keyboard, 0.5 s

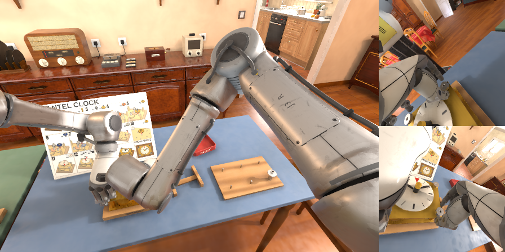R -123 538 373, 0 100 3, 24 -3 97, 19, tips 15 26 134, 17 76 135, 6 47 80, -11 43 71. L -262 538 333, 1 100 -4, -6 4 100, 19, tips 14 -26 135, 16 -75 136, 7 -47 80, -11 -44 71. Base. Camera 637, 0 61 79, 100 0 0

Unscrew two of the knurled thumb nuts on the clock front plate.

R> e1 x6 thumb 1 6 0 index 0 -3 0 L> d1 e1 x9 thumb 1 -7 0 index 0 6 0
